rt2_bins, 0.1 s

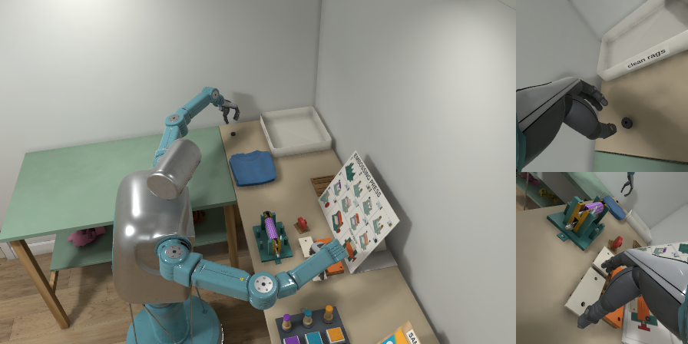R 623 -200 51, 0 0 -100, 2 100 0, 96, tips 15 -12 123, 24 106 124, 7 106 126. L 460 784 98, 0 0 -100, -87 -49 0, 39, tips 15 -20 125, 24 -74 126, 6 -74 126. Base. Camera 218 -1194 1423, 14 75 -65, 98 -21 -3

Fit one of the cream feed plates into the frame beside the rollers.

0 127 129 124 128 128 128 0 128 128 128 128 128 128 128 128 128 128 128 128 128 128 128 149 128 128 128 128 128 128 128 128 128 128 128 128
